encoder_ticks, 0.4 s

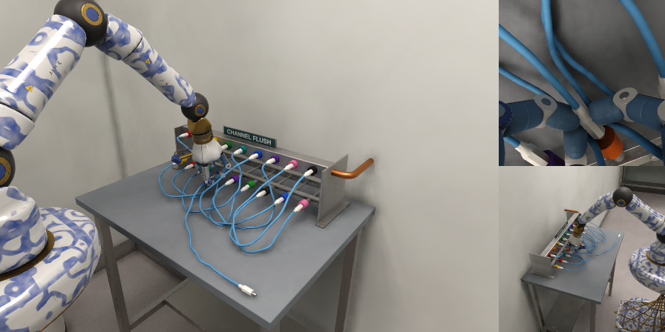R joints -19 47 -22 95 31 30 -50, 616 29 42, 23 0 -97, 84 49 20, 7, tips 0 -10 130, 14 6 132, -9 -1 129. Torso joints 552. Base. Camera -45 -648 511, 71 58 -41, 63 -78 0
1828,2578,1792,3131,2400,2393,1481,7,0,-10,130,14,6,132,-9,-1,129,552,0,0,2048

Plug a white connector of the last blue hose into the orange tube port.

1830,2596,1789,3092,2397,2412,1492,4,0,6,119,-10,-6,111,12,-7,112,552,0,0,2048
